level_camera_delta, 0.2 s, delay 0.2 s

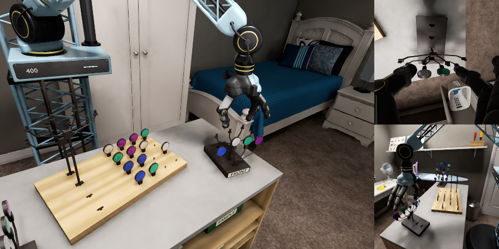R 216 360 678, 12 99 6, 90 -13 42, 76, tips 0 -51 176, 30 108 169, 0 49 178, -30 107 169. Base. Camera 573, 5 51 86, 100 -9 0

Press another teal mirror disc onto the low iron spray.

R500494500500500500502t500500500i500515489m500501500r500516489 B500500500
